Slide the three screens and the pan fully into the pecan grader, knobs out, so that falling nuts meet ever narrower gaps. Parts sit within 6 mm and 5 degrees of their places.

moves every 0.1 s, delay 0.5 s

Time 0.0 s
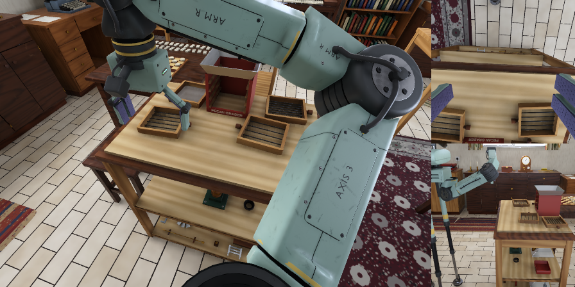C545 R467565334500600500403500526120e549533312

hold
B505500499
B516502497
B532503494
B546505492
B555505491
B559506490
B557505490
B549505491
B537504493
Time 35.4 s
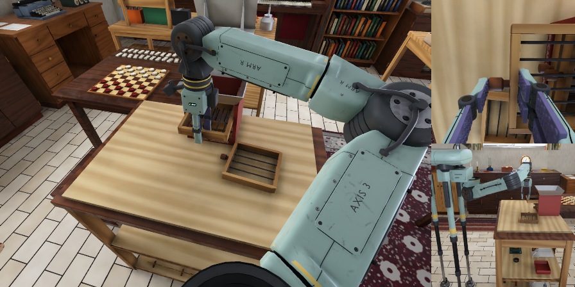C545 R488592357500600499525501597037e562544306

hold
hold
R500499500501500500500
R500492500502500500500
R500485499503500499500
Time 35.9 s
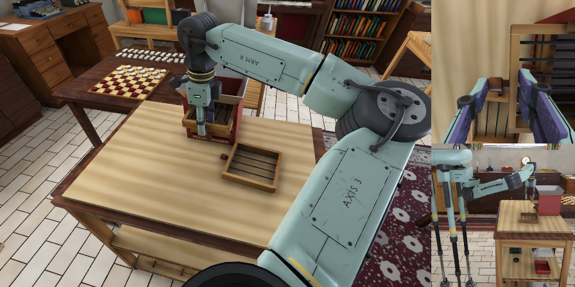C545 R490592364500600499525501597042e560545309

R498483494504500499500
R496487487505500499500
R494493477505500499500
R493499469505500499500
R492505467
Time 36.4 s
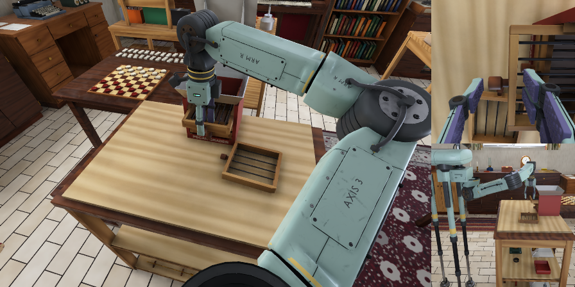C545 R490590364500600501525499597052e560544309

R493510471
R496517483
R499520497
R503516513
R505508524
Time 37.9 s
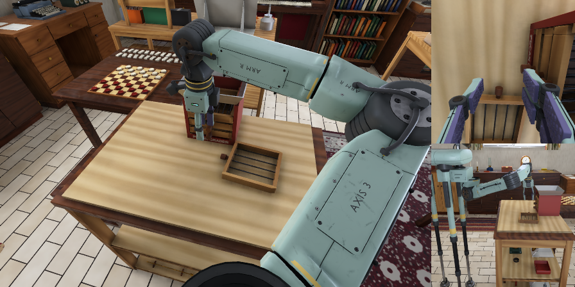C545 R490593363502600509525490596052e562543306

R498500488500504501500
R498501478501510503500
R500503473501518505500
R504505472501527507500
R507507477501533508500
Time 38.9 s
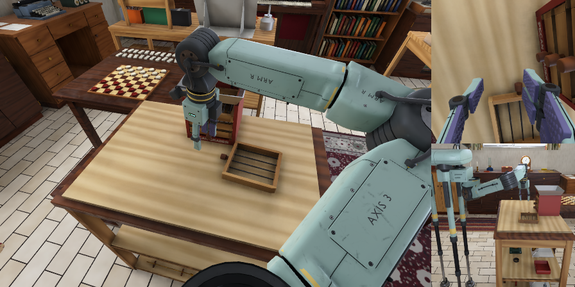C545 R490595353498599511553492584052e567542300

R515511503507537505500e507506491
R516509506506536503500e501494493
R515506508506533502500e497490497
R513504508505528501500e498499503
R510502507503522500500e499509509
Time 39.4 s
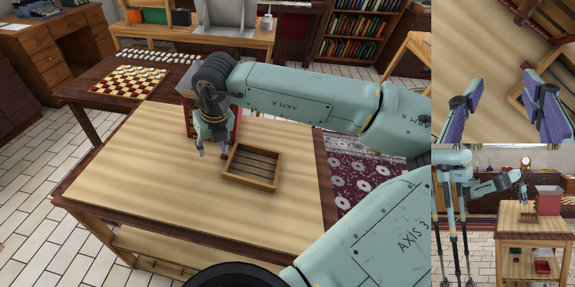C545 R496601349496597523595496532052e575542288

R507501506501514500500e498508509
R504500504501509500500e498503505
R502500502
R501500500500501499500
hold
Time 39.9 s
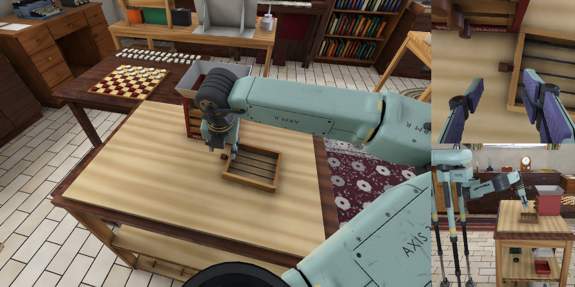C545 R504604352508595532597500475052e577543286

R500500500
R500501501
R500506502
R501512504
R502518505
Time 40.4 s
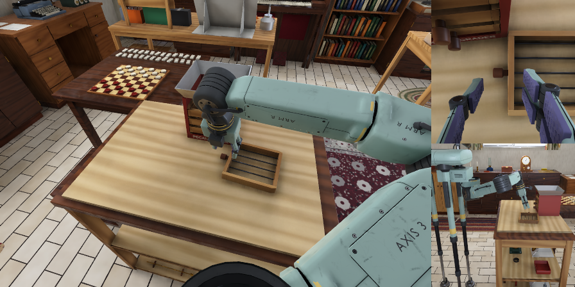C545 R505604353512594531593500464052e576545288

R503522507
R503521507
R502518506500500500460
R501511503500500500460
R500505501500500500460
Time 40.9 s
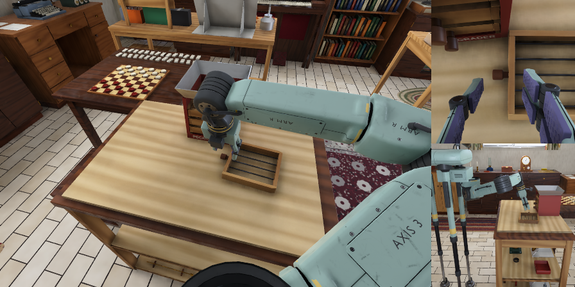C545 R506608354512594531594500465052e576545289

R500501501501500500460
R500500501500500500462
hold
hold
R500494499
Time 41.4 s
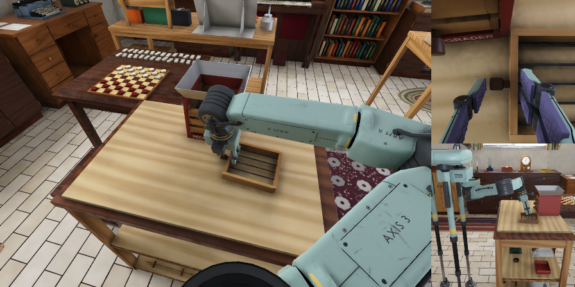C545 R507616357512594531594499465041e576550291

R499485498500499500500
R497471493500494500500
R493462487500489500500
R487459479500481500500
R484464473500475500500
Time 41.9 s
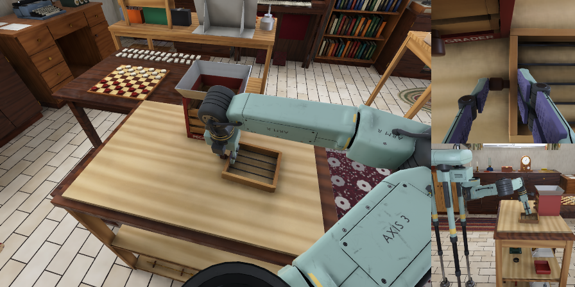C545 R507616357512594531594500465037e576550291

R482469470500471500500
R481472468500470500500
R480474467499468499500e507511494
R480477467499466499500
R479481469499465499500
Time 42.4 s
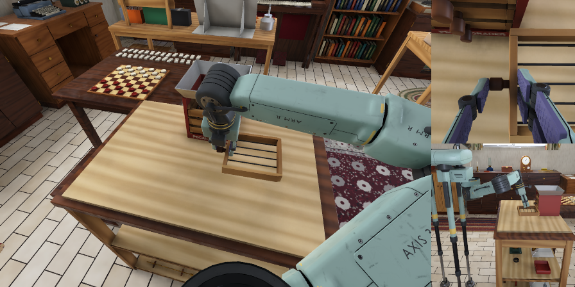C545 R503600350506594533599500483037e578545286

R480485471499464500500
R480488475500462500500
R481491481500461500500
R484494493500462500500
R488496506499465499500
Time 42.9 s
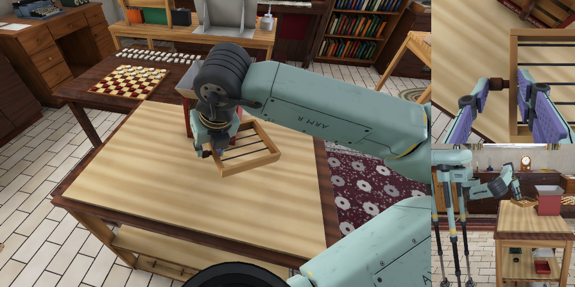C545 R493587334488594531593499538037e581548280

R493498515499471500500
R497500519500480500500
R501500517501489500500
R502499513502495499500
R501499507
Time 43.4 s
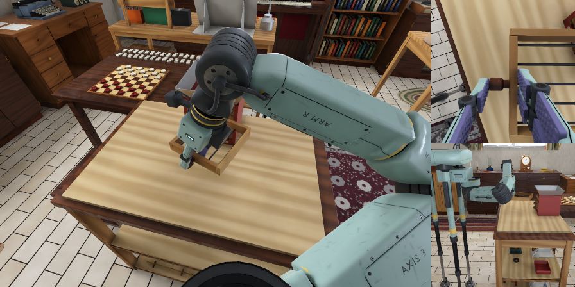C545 R484582326471594517550499587037e581558287

hold
hold
hold
R502500505
R503500511
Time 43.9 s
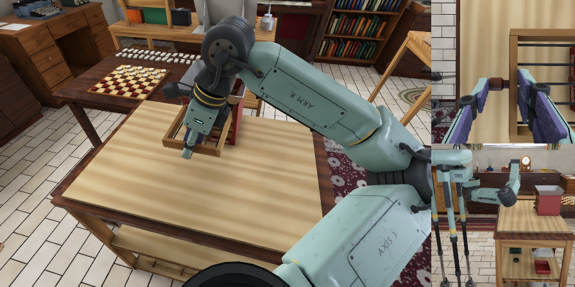C545 R483582334468594509525500597037e577564295

R505500517
R505499520
R506499524
R507499528
R508500531e493504510
R508499533
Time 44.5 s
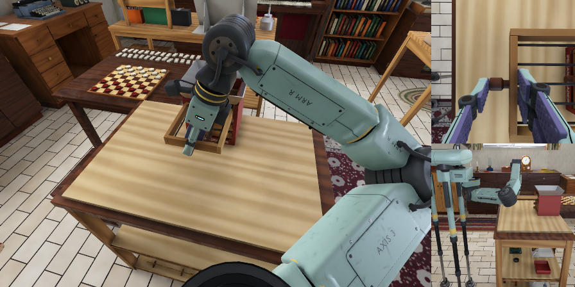C545 R484582337468594509526500597037e576564296

R508500532
R507500529
R506500523
R504499518
R503499511
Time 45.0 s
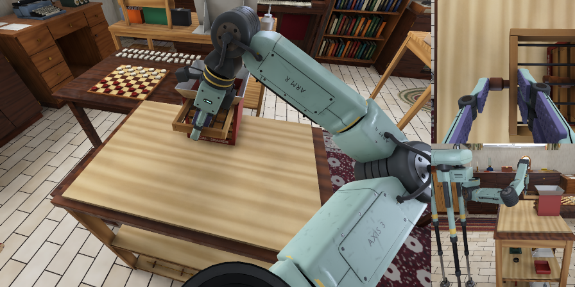C545 R488582351468594509525500597037e574565299

R501500506500500500515
R500500502
R500500501
hold
R500499500
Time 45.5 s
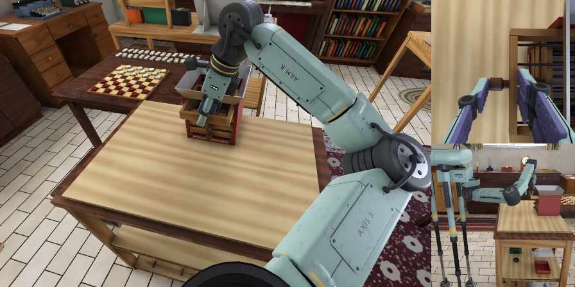C545 R491582363468594509526500597037e571565304

R500492500501500498500
R499485499501500495500
R497483494501500489500e492462500
R494487488501500484500e488450498
R492493478501501481500
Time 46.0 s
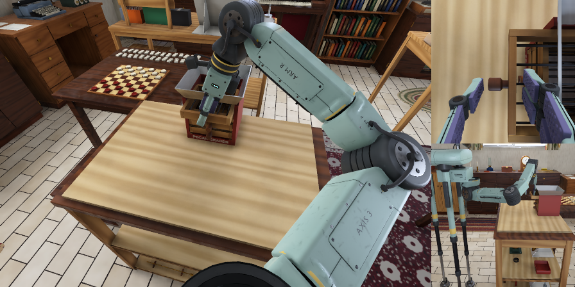C545 R491582364468594509525500597052e570565304

R490499469501501482500
R490505468500501487500
R491510471499501491500
R496518483
R500524496
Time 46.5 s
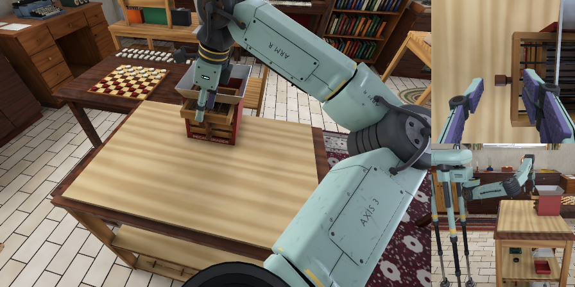C545 R490575361485598510525494597052e567552305

R504519513
R506509524
R507501530
R507500529
R505500523
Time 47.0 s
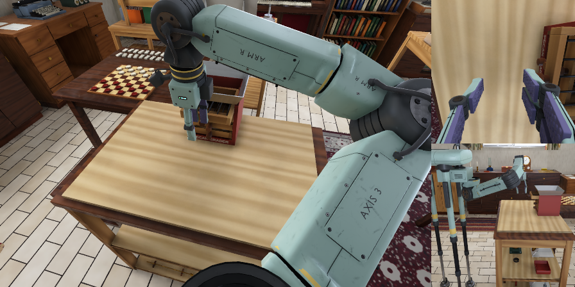C545 R486579348503599510525489596052e563541304

R504500517
R503500510
R502500506
hold
hold
